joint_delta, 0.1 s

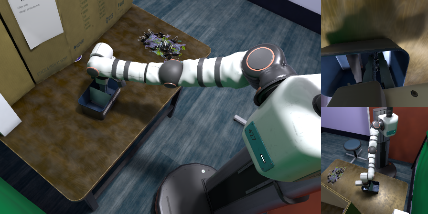R joints 46 28 33 20 -80 -1, 473 -451 35, 4 1 -100, -38 -92 -2, 11. Torso joints 781. Camera 460 147 822, -23 -51 -83, -97 20 14

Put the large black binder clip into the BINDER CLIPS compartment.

R500499499499499501511
